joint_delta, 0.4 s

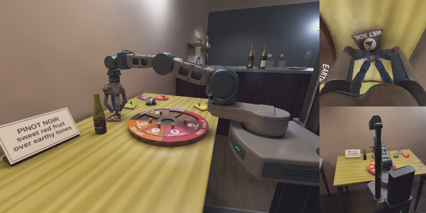R joints 26 -12 67 30 1 80 36, 751 -207 49, 5 -2 -100, 62 -78 4, 25, tips 0 -22 157, 22 0 158, 0 22 158, -23 0 157. Torso joints 578. Base. Camera 373 599 342, 14 -94 -31, -99 -15 0

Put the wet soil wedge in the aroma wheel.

R506492508517500475502485t500508500i492500500m500492500r506500500 B500500500
